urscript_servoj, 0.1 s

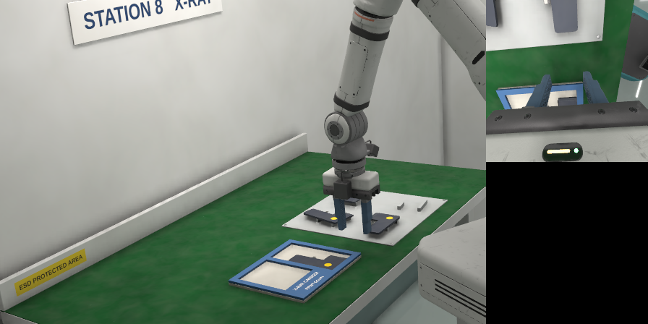R joints -16 37 123 -4 21 82, 479 112 53, 0 -3 -100, -89 -46 1, 49. Torso joints 543. Base. Camera -812 944 679, 87 -40 -29, -44 -89 -10
servoj([-0.2739, 0.6374, 2.1447, -0.0741, 0.3641, 1.4370])
rq_move(141)
set_torso([0.543])
set_base([0.000, 0.000, 0.0000])

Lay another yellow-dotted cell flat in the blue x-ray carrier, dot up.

servoj([-0.1509, 0.6436, 2.1169, -0.0210, 0.3797, 1.2641])
set_base([0.000, 0.000, -0.0001])
